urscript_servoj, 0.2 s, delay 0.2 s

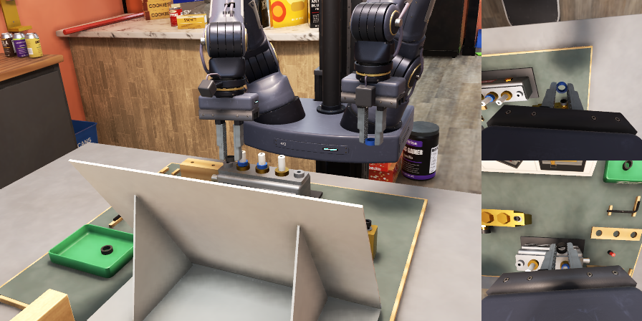R joints -31 48 -13 69 -13 63 19, 576 -25 154, 15 2 -99, 14 -99 0, 21. L joints -15 20 -12 98 -18 65 3, 451 228 169, 0 0 -100, 16 99 0, 21. Torso joints 485. Base. Camera 1363 422 542, -80 -43 -41, -44 89 -8
servoj([-0.5395, 0.8321, -0.2182, 1.2075, -0.2189, 1.1077, 0.3244]) # right
rq_move(206) # right
servoj([-0.2559, 0.3485, -0.2030, 1.7067, -0.3154, 1.1341, 0.0442]) # left
rq_move(206) # left
set_torso([0.485])
set_base([0.000, 0.000, 0.0000])

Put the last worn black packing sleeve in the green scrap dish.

servoj([-0.3528, 0.8621, -0.2387, 1.1582, -0.2412, 0.8874, 0.1916]) # right
rq_move(255) # right
servoj([-0.3009, 0.4985, -0.0073, 1.5738, -0.3618, 1.1971, -0.4676]) # left
rq_move(255) # left
set_base([0.000, 0.000, 0.0001])
